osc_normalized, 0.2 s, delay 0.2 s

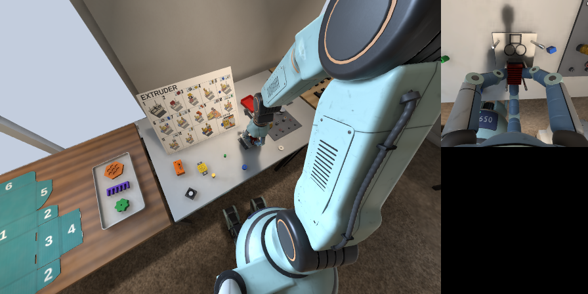R 347 -77 846, 4 -5 -100, -29 -96 4, 21, tips 0 -19 146, 18 10 146, -14 7 144. Base. Head -17 61. Camera 38 190 1450, 46 -14 -88, -30 -95 0

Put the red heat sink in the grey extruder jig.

[0.001, -0.007, -0.010, 0.025, 0.004, 0.000, 0.91, 0.000, -0.012, 0.004, 0.013, 0.011, 0.006, -0.017, 0.012, 0.007, 0.000, 0.000, 0.000, 0.000, 0.000]
